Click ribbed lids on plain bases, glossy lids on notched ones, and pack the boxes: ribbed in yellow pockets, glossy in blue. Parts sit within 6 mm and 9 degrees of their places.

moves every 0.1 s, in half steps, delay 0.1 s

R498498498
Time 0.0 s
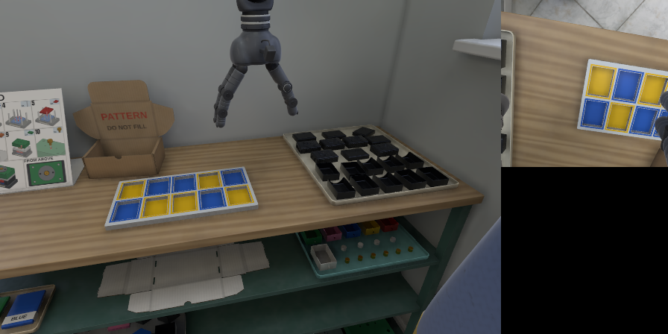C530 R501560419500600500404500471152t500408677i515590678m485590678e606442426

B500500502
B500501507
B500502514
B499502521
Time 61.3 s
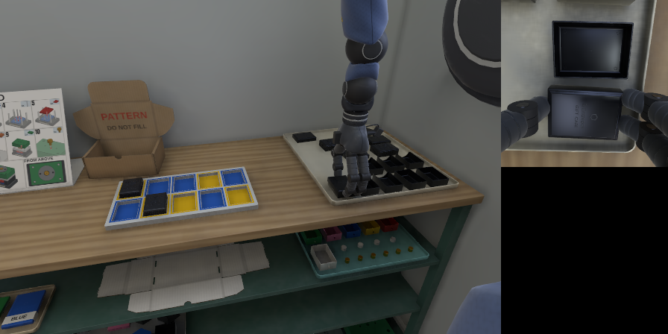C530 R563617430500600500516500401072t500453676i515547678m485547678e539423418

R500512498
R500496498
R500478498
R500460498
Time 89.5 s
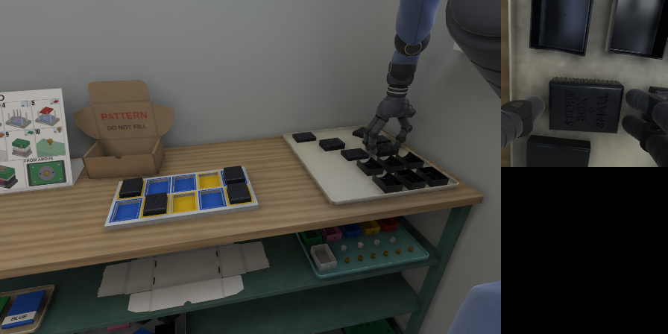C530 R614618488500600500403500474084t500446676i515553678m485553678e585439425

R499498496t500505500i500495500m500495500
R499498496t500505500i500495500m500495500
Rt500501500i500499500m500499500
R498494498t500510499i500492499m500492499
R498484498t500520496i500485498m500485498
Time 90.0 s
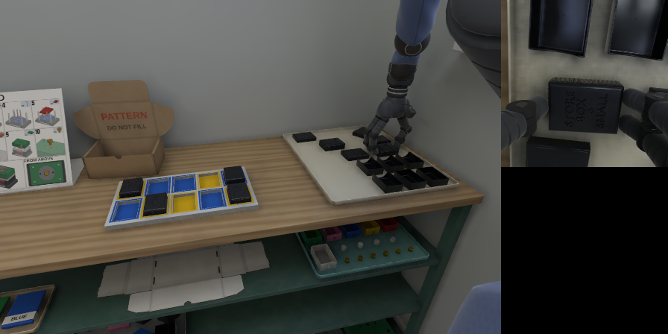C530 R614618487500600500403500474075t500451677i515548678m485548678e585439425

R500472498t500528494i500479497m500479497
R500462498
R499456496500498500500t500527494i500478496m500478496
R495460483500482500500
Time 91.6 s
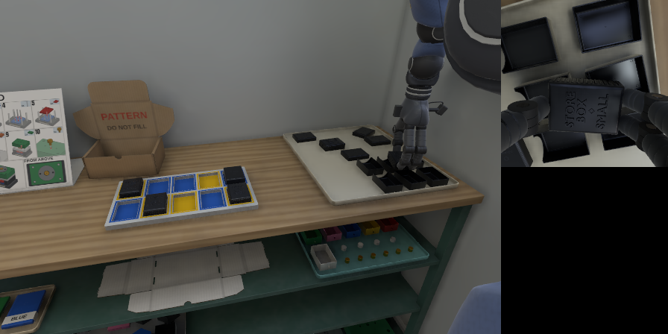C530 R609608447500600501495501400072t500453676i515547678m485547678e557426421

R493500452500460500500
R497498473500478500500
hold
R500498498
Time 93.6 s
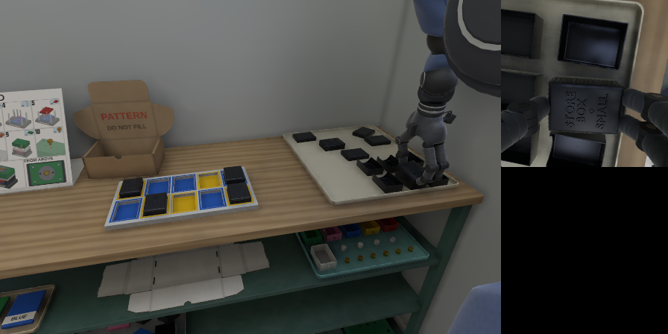C530 R614612437507599512526510404072t500453676i515547678m485547678e553431423

R495496505501496504500e547484489
R488494510501496506500e602454467
R492492511501496506500e640446450
R499494506e654458443
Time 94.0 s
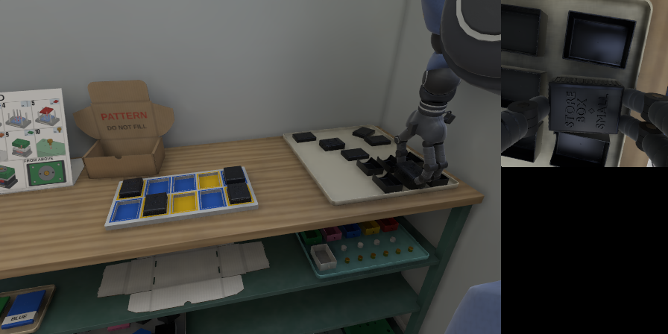C530 R613612438503599512527511404072t500453676i515547678m485547678e565425420

R506496499499500504500e661474438
R512500490497502505500e666492435
R513504486495504505500e637508446
R505502493e561512480
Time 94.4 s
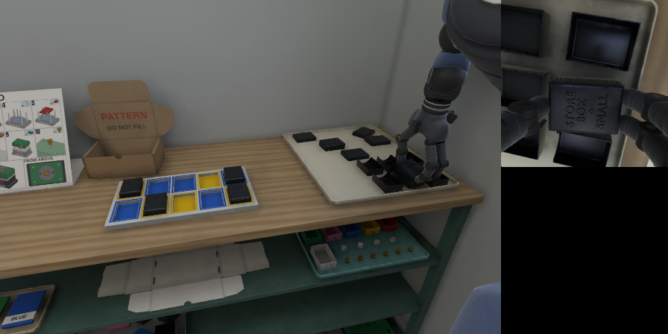C530 R614612439499599512527512404072t500453676i515547678m485547678e601418405

R497500505494500501500e480512520
R491504513484500497500e420516553
R493506513481500494500e409522557
R495502505489500496500e446518536
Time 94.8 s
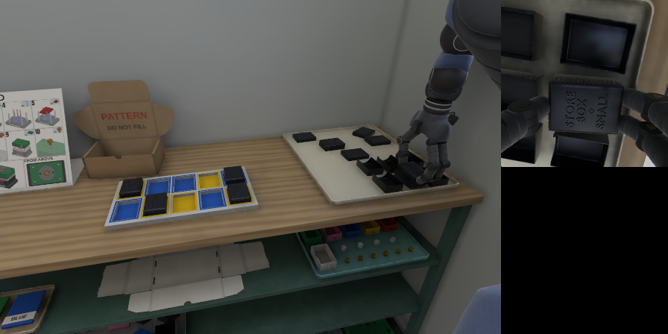C530 R615613439498600505526505403072t500453676i515547678m485547678e601420406

R499504496
hold
R501504494
R498502498
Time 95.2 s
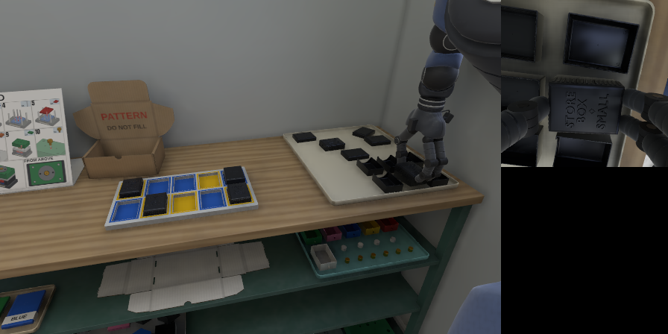C530 R615613440500600501526501403071t500453676i515547678m485547678e595420409

R498490500e467504514
R496478497e444496515
R485476493e451492511
R474482489
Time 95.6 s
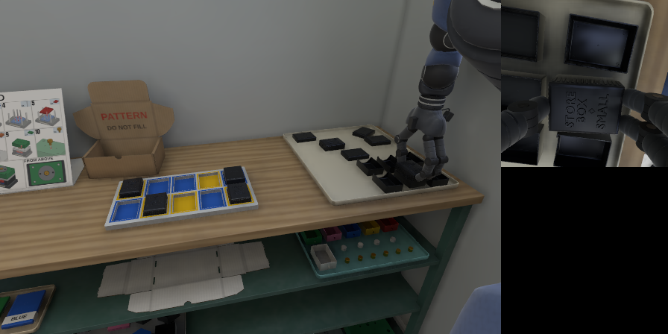C530 R614611440500600500526500403072t500453676i515547678m485547678e589419410

R474488487
R482492490
R489494496
hold
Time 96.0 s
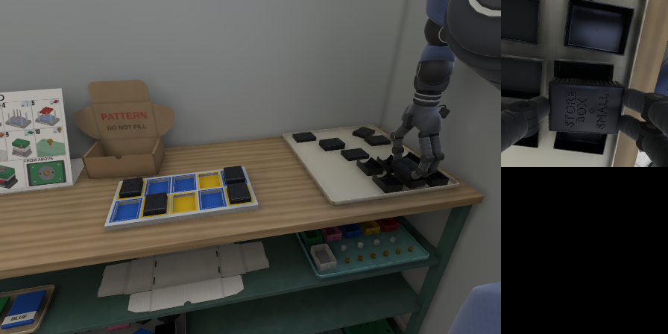C530 R610609438500600500526500403072t500453676i515547678m485547678e585416410

hold
hold
R505500505494500487500
R512502513491500476500
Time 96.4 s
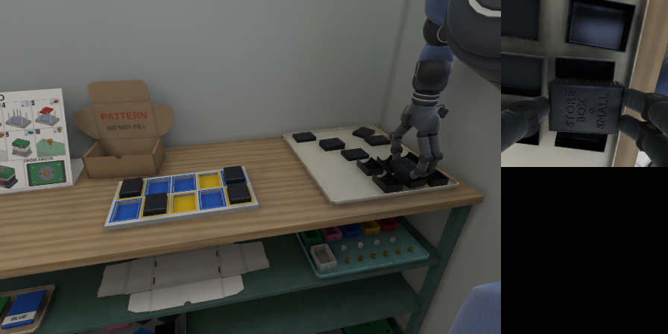C530 R609609438500600500526500403072t500453676i515547678m485547678e585416410

R509506514491498476500
R508506510495498483500
R507506504498500491500
R504506499
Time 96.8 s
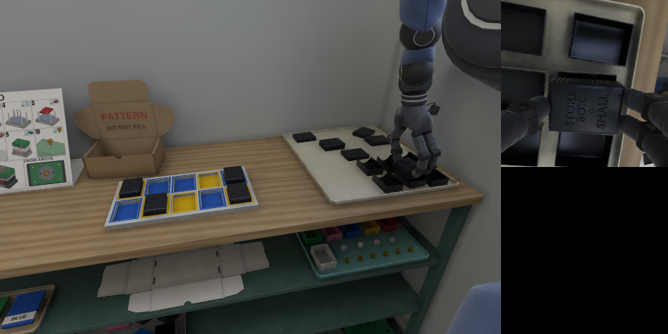C530 R612610441515599494526490404072t500453676i515547678m485547678e571420416

R507504497
R510502500500500502500
R512502502497502514500
R512502500495502525500
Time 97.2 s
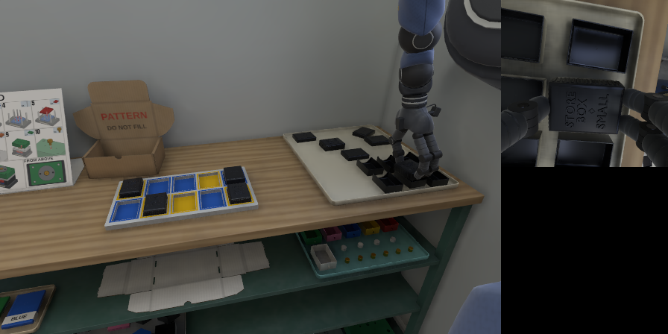C530 R614612441515599493525490404072t500453676i515547678m485547678e571422417

R511500494496502520500
R509498487500502510500
R503502484509500506500
R499504485519500506500
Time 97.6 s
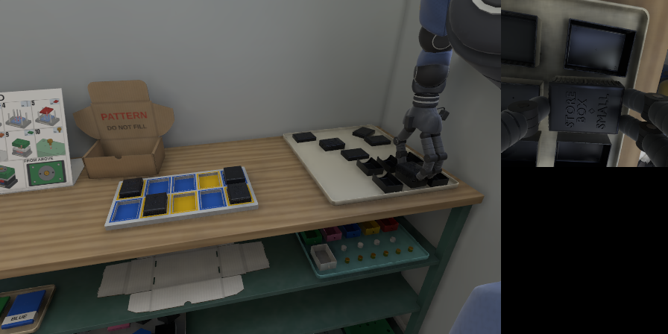C530 R616613441502600491525490404072t500453676i515547678m485547678e583423415

R500502490516500503500
hold
R500498498
hold
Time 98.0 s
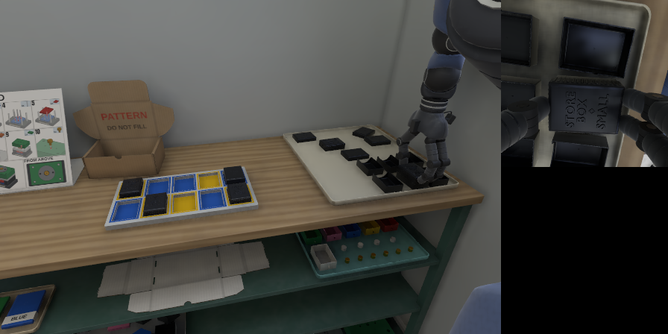C530 R616613439500600500526500403072t500453676i515547678m485547678e588422413

R499498496
R501498486
R505498475
R506498471
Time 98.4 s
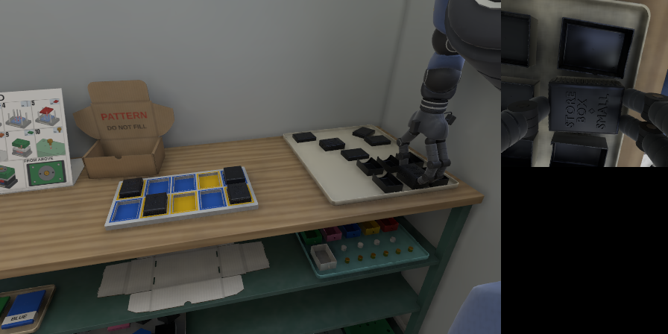C530 R616614438500600500526500403072t500453676i515547678m485547678e588422413

R505500473
R502506482
R500512492
R498514498
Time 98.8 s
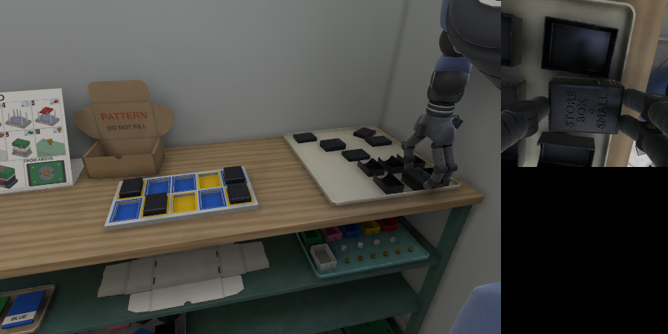C530 R617615434500600500525500403072t500453676i515547678m485547678e590422413

R498518498
R498524498e520528512
R498530498e531530510
R498526498e525526509
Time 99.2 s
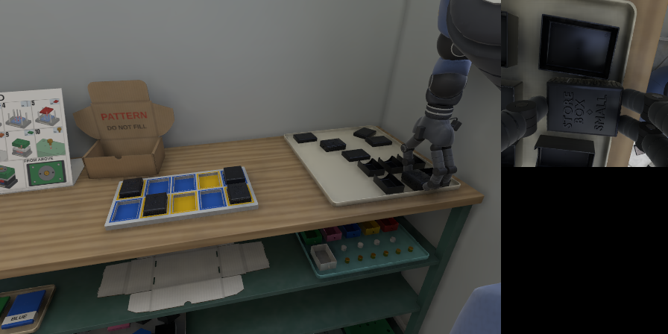C530 R618617433500600499525499403072t500451676i515545677m485545676e591424414

R496514497
R496500497
R497482495
R497462495
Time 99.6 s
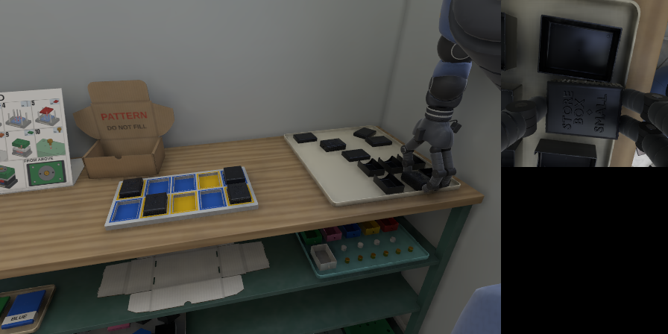C530 R618617434500600499525499403072t500451676i515546677m485546677e593424413

R495446495
R483450493e457470491
R473462495e435484507
R476482497e451498513
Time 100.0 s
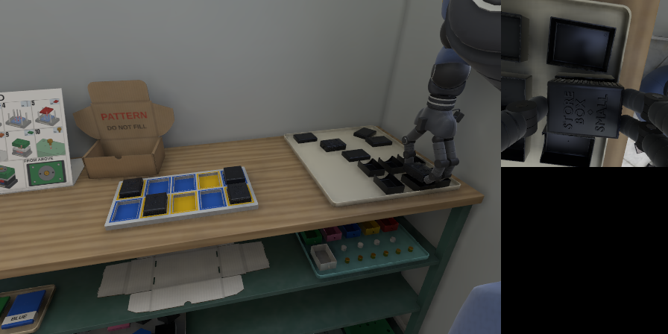C530 R616609433500600500525500403072t500452676i515546677m485546677e588417409

hold
hold
hold
hold
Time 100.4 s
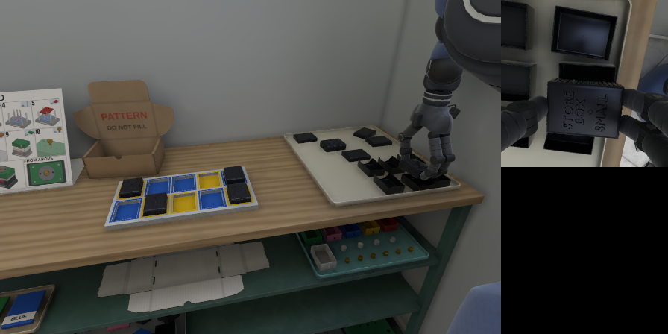C530 R613607433500600500525500403072t500452676i515546677m485546677e582416410

hold
R496496497
hold
R498496498
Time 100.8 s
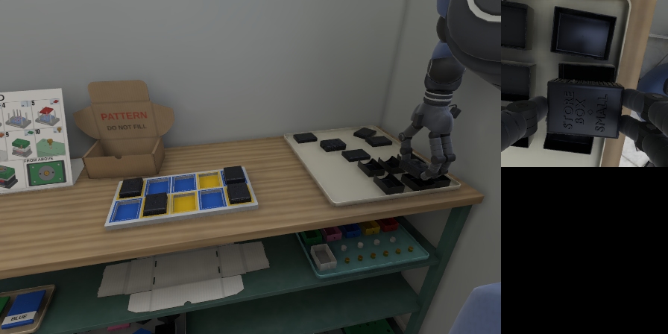C530 R613607433500600500525500403072t500452676i515546677m485546677e582415410

hold
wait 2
R495502495
R493506495
R493506495
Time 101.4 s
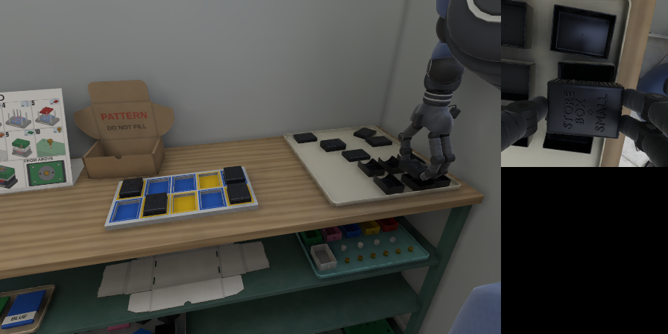C530 R613607433500600500525500403072t500452676i515546677m485546677e582415410

R495504495
hold
R496498497
hold
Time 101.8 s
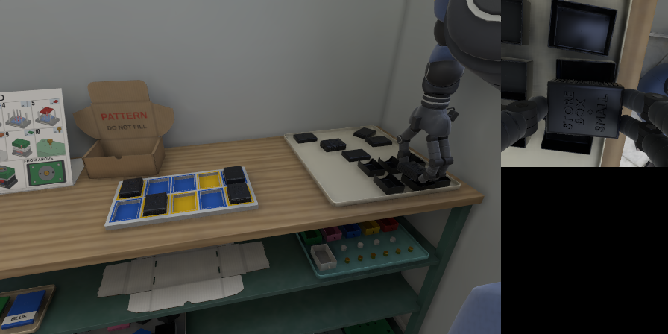C530 R612608432500600500525500403072t500452676i515546677m485546677e582417411

hold
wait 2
R500498498
hold
hold
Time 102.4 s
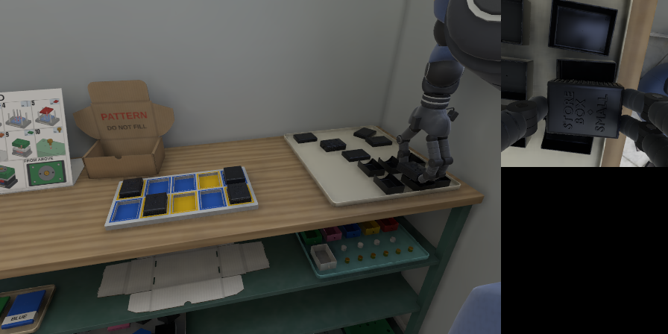C530 R612609432500600500525500403072t500452676i515546677m485546677e582417411

hold
R507500505496500487500
R514502511491500474500
R508504512491498476500
R505506507495498483500
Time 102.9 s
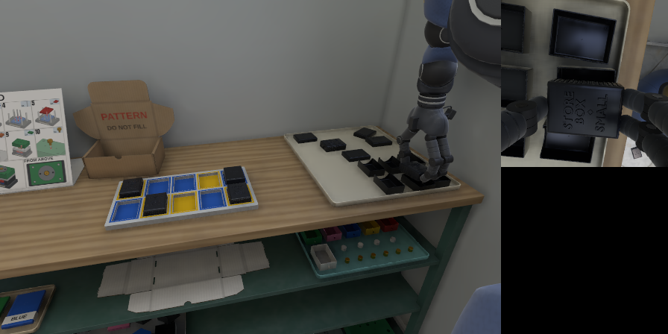C530 R614609434509600497525495403072t500452676i515546677m485546677e573418414

R505508503498500491500
R505508497
R507504497
R510500500500500502500
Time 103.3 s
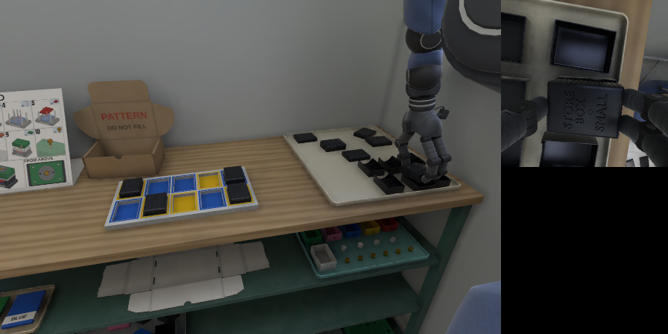C530 R616611435516598494525490404072t500452676i515546677m485546677e567422417

R512500502497500514500
R512502500495502525500
R513500494496502520500
R509500487500502510500
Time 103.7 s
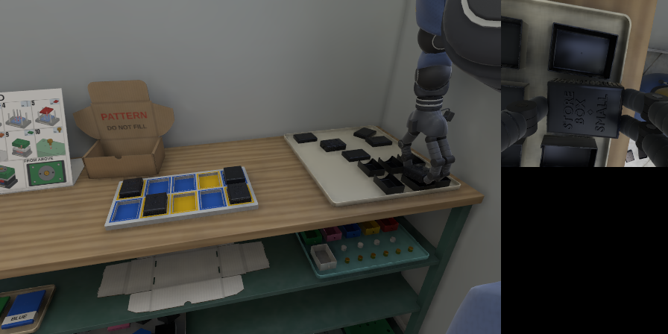C530 R618612435507599491525490404072t500452676i515546677m485546677e576423417

R501502486511500506500
R499506485519500506500e560496483
R500504488514500503500e552498486
hold
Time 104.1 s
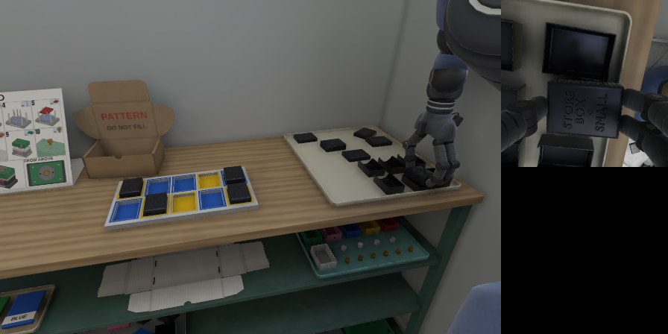C530 R619613433500600498526498403072t500452676i515546677m485546677e586422414

hold
hold
R496486497
R499476496
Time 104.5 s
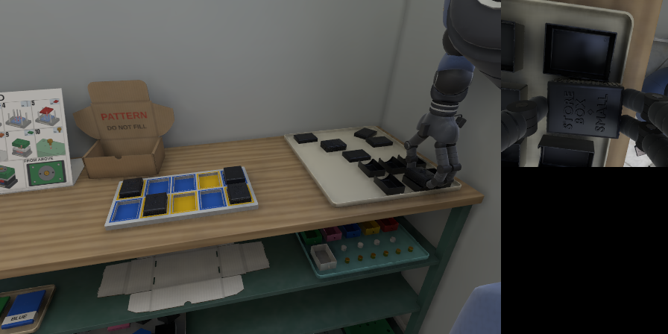C530 R619614433500600500525500403072t500452676i515546677m485546677e588421413

R501470496
R500474500500502500500
R496482518500516500500
R494488540500534500500
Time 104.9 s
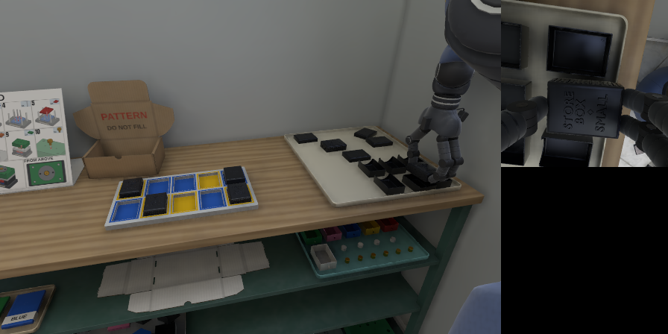C530 R619609433500600500525500403072t500452676i515546677m485546677e587417410

R492492560500550500500
R493492574502562500500
R492490580502566500500
R493490578500568500500
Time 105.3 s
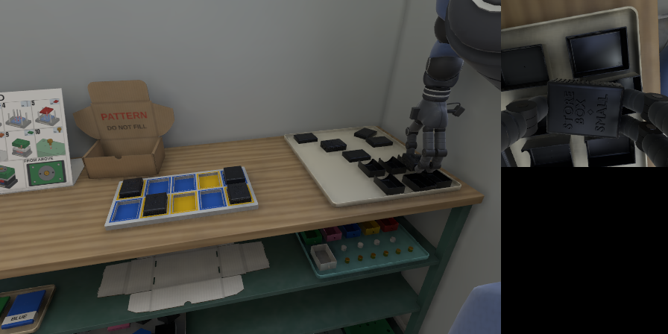C530 R618607445500600500490500400072t500452676i515546677m485546677e590418409

R491492578500568500500
R490494580502568500500
R490494580502568498500
R492496580502568498500
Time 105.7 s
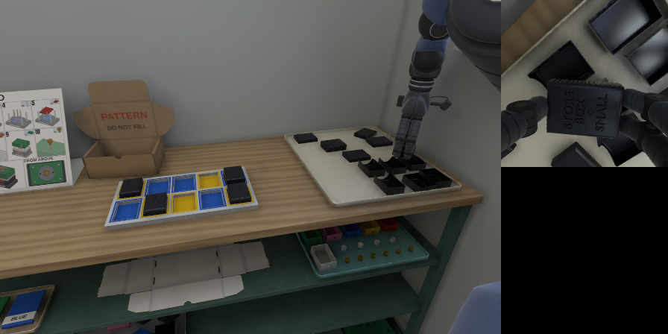C530 R616606463500600500442499418072t500452676i515546677m485546677e596421410

R493498578502568500500
R491498576502564500500
R494498562500554498500
R493500546500540498500
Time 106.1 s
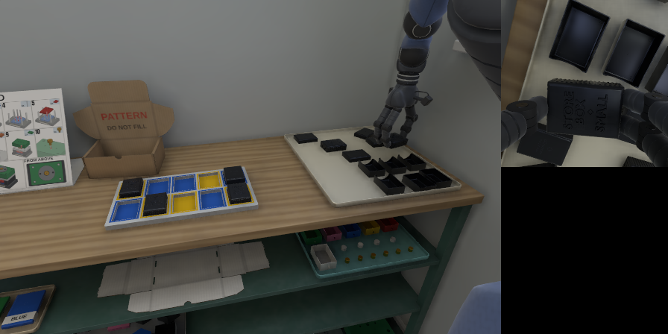C530 R615606481500600500410500456072t500452676i515546677m485546677e603428412

R493516523502522500500
R499534506
R500542498
R498536498
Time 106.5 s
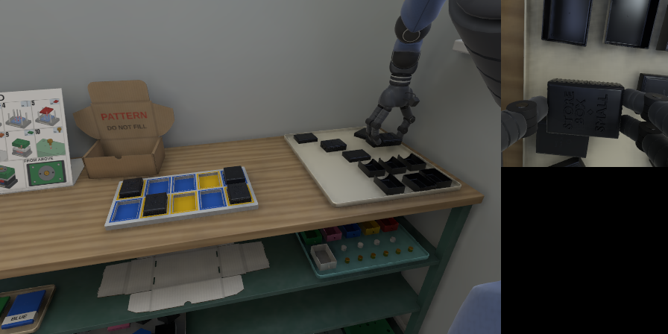C530 R614611487500600500403500475072t500452676i515546677m485546677e606434415

R498526498
R499518496
hold
R498498498
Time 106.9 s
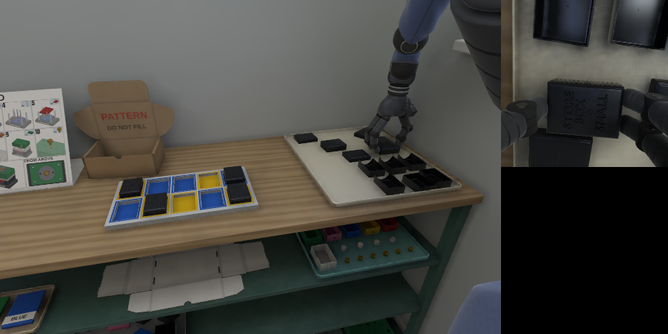C530 R614618487500600500403500474072t500452676i515546677m485546677e607439417

hold
hold
R498498498t500521497i500484498m500484498
R498500498t500507500i500495500m500494500
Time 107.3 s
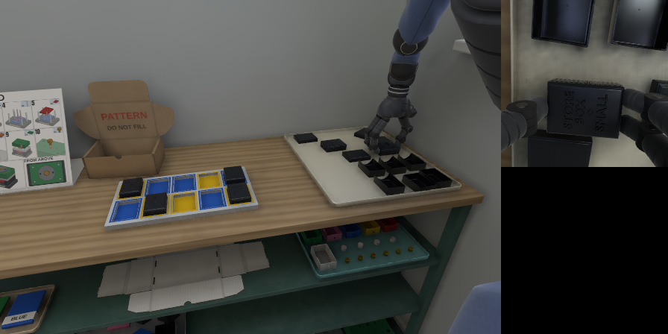C530 R614618487500600500403500474072t500452676i515546677m485546677e607439417

R498498498t500499500i500501500m500501500
R498494498t500498500i500502500m500502500
R498488498t500497500i500503500m500503500
R498482498t500496500i500504500m500504500
